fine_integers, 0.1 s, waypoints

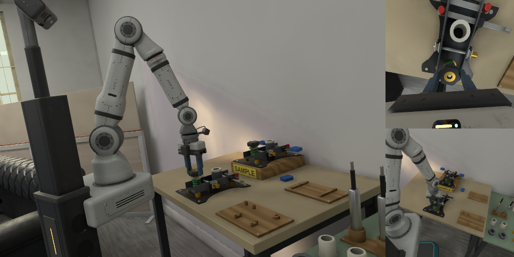R 278 -220 93, 0 0 -100, -10 -100 0, 50. Base. Camera -601 -961 417, 77 63 -13, 61 -78 -14
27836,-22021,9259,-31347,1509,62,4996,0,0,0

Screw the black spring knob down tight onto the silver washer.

27856,-22077,9161,-30421,7908,-60,4022,-29,0,0
